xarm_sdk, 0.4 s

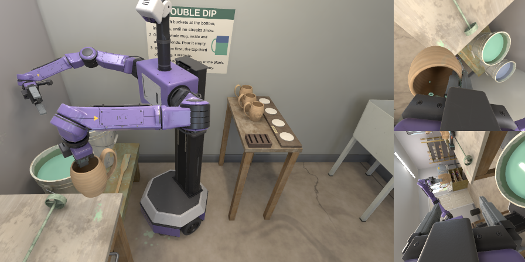R 599 -257 1063, -8 96 -25, 4 -25 -97, 94. L 534 295 1101, 3 -32 -95, 10 -94 32, 10. Base. Camera 559 920 1629, -50 -63 -60, -80 59 5
right.set_servo_cartesian([598.9, -257.3, 1063.1, -104.4, -0.9, 5.2])
right.set_gripper_position(845)
left.set_servo_cartesian([534.4, 295.3, 1101.4, 161.2, 0.0, 6.1])
left.set_gripper_position(90)
base.move(0.0, 0.0, 0.0)

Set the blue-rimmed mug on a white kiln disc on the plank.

right.set_servo_cartesian([598.2, -257.6, 1063.5, -104.4, -0.9, 5.2])
right.set_gripper_position(850)
left.set_servo_cartesian([533.4, 295.8, 1103.3, 161.4, 0.0, 6.2])
left.set_gripper_position(0)
base.move(0.0, 0.0, 13.6)
